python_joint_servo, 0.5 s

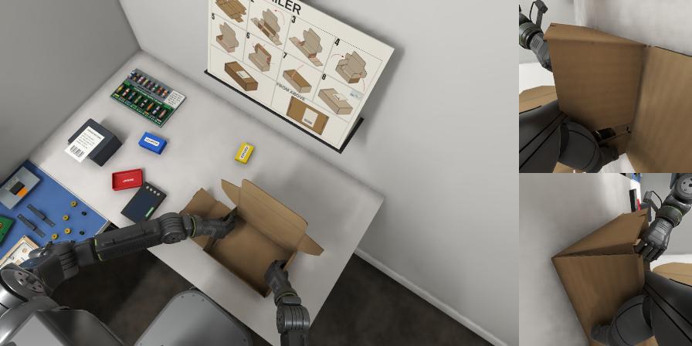R joints 8 35 -43 97 49 -31 -76, 452 -108 28, 61 -1 -79, -1 100 -3, 5, tips 11 27 105, 18 44 105, 3 45 105, -10 45 102, -24 43 92. L joints 0 30 -34 96 39 -23 -81, 471 124 33, 76 8 -64, -7 100 4, 0, tips 13 -33 104, 19 -42 104, 2 -45 105, -11 -46 102, -23 -44 92. Torso joints 833. Base. Camera 325 -120 1112, 29 23 -93, 61 -79 0
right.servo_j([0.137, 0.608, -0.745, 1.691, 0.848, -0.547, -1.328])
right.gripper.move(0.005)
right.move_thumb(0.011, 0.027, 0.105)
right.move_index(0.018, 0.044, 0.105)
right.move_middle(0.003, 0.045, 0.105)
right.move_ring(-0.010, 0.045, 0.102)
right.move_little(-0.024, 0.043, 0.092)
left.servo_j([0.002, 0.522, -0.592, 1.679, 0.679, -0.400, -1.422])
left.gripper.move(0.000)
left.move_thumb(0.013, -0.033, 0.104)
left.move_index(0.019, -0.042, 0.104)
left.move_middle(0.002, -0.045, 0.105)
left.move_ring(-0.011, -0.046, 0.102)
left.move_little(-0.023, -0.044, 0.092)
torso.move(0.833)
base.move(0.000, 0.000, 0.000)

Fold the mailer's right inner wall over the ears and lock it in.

right.servo_j([0.140, 0.612, -0.759, 1.670, 0.878, -0.514, -1.362])
right.gripper.move(0.000)
right.move_thumb(0.015, 0.040, 0.101)
right.move_index(0.017, 0.038, 0.103)
right.move_middle(0.003, 0.043, 0.104)
right.move_ring(-0.010, 0.043, 0.101)
right.move_little(-0.022, 0.042, 0.092)
left.servo_j([0.045, 0.530, -0.604, 1.668, 0.738, -0.512, -1.375])
left.move_thumb(0.017, -0.063, 0.088)
left.move_index(0.016, -0.029, 0.097)
left.move_middle(0.004, -0.036, 0.100)
left.move_ring(-0.010, -0.042, 0.100)
left.move_little(-0.022, -0.041, 0.091)
